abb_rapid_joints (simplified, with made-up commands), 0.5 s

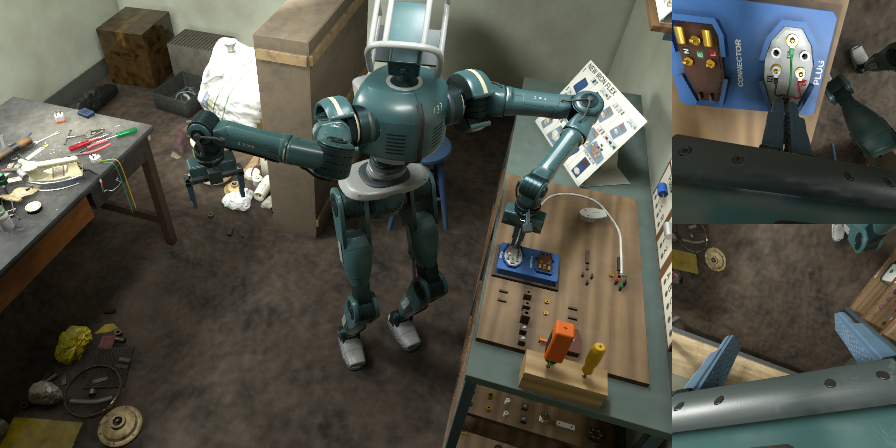R joints 113 13 70 107 65 97 54, 164 -571 345, 0 0 -100, 0 100 0, 110. L joints 96 59 -118 122 -100 69 17, 366 244 81, 1 0 -100, -73 -68 -1, 4. Torso joints 433. Base. Camera 1252 -659 1253, -68 25 -69, 35 94 0
T_ROB_R: MoveAbsJ [112.6,13.4,69.7,106.7,64.6,96.8,54.4], v10, fine, tool0;
T_ROB_R: g_MoveTo 110.0;
T_ROB_L: MoveAbsJ [96.2,59.3,-117.8,122.4,-100.3,69.2,17.1], v10, fine, tool0;
T_ROB_L: g_MoveTo 3.7;
Set_torso [433.3];
Set_base [0.0,0.0,0.0];

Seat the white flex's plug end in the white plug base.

T_ROB_R: MoveAbsJ [112.5,13.3,69.9,106.9,64.7,96.7,54.4], v10, fine, tool0;
T_ROB_L: MoveAbsJ [95.8,58.9,-119.4,121.8,-101.5,67.5,17.8], v20, fine, tool0;
T_ROB_L: g_MoveTo 6.9;
Set_torso [434.9];
Set_base [-0.1,0.0,0.0];
